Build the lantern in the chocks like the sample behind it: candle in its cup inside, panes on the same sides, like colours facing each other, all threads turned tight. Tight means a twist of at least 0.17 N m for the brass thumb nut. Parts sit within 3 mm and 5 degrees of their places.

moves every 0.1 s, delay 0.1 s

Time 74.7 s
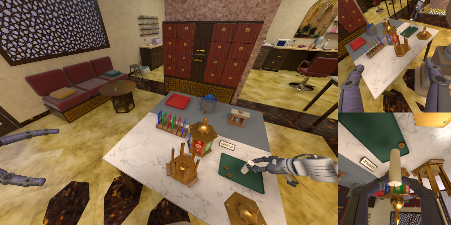C539 R600642324469582548417501445022t500481646i500520646e640545254 L413575294573556540536519409126t500575646i500426647e358559217

R442471511
R442471510
R443472510e488515538
R441471511e481514550
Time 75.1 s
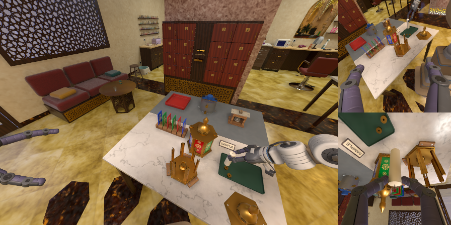C539 R574630328468582548417500445022t500481646i500520646e638549262 L413575294573556540536519409126t500575646i500426647e358559217

R442471511e471509559
R441474510
R441479511
R440490511
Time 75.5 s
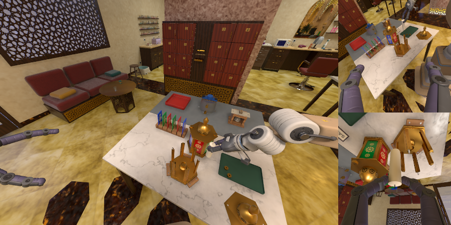C539 R548619333468582548417500444022t500481646i500520646e626554286 L413575294573556540536519409126t500575646i500426647e358559216

R440501510
R452513507
R466523504
R483536501
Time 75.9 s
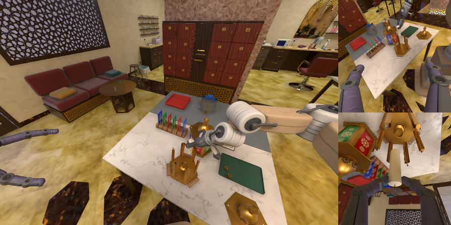C539 R525621338468582548417500445022t500481646i500520646e603557306 L413575293573556540536519409126t500575646i500426647e359560216

R495544499e498530492
R501539498e503524490
R503530498
R503520498
